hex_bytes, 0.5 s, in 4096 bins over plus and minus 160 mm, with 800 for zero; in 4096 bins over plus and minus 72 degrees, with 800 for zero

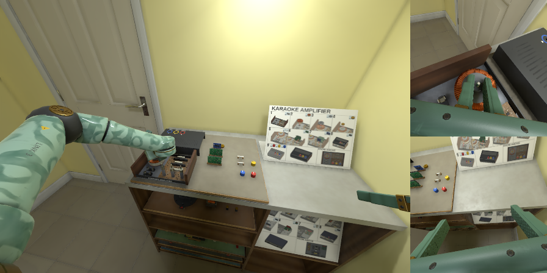R 407 275 185, 2 71 70, 100 0 -3, 110. L -252 459 550, -48 66 57, 77 0 64, 16. Base. Head 22 33. Camera 1384, 0 54 84, 100 0 0

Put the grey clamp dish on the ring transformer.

800800800800800800000804805805800800800B85800800800800800
